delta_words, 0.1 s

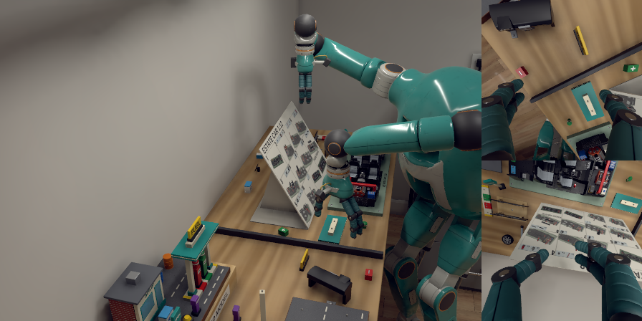R 185 558 1547, 0 100 1, -8 1 -100, 40, tips 0 -29 145, 12 28 147, -12 28 147. L 220 762 1097, 1 100 -1, -64 2 77, 118, tips 0 68 146, 12 -66 147, -12 -67 147. Base. Camera 1688, -3 46 89, 100 6 0

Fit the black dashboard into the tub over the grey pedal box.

R up 1 close 1t500500500i500500500m500500500 L left 17 near 60 ccw 3 tipleft 1t500500500i500500500m500501500 B500500500
